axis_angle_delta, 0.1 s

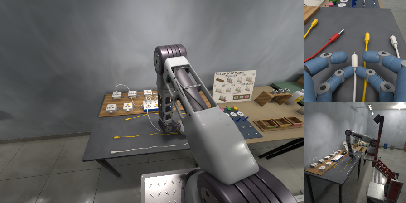R 591 -150 27, 11 -86 -50, -99 -13 0, 22, tips 18 -19 131, 18 19 130, -18 7 144, -18 -10 145. Base. Head -6 45. Camera 231 182 692, 71 -7 -70, -10 -100 0

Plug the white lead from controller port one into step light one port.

position: 0.0 0.0 1.3; thumb: 0.0 0.0 0.0; index: 0.0 0.0 0.0; middle: 0.0 -1.7 -1.0; ring: 0.0 2.0 -1.1
base: 0.0 0.0 0.0
head: -0.1 0.0
